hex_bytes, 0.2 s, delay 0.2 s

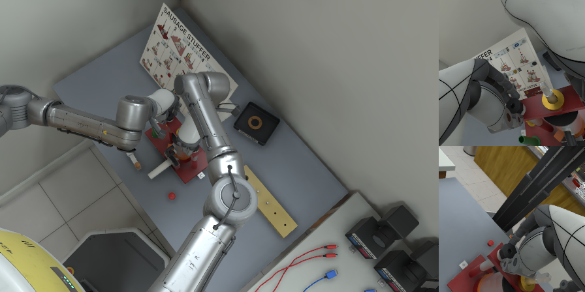R -6 1078 349, 0 100 0, -54 0 -84, 14, tips 15 31 135, 16 73 136, 7 47 80, -11 44 71. L -89 1079 448, 1 100 -1, -56 0 -83, 25, tips 15 -29 135, 26 -70 136, 7 -70 136, -11 -43 71. Base. Camera 1340, 6 95 31, 100 -7 0

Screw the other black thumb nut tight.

7FA8008027FF7FFC64FFF81587E7D781478D7D48008017EE8008007F38058038067FB804C56EDA80A7A47E47F982F7FB7FA8217F48008007ED800800800
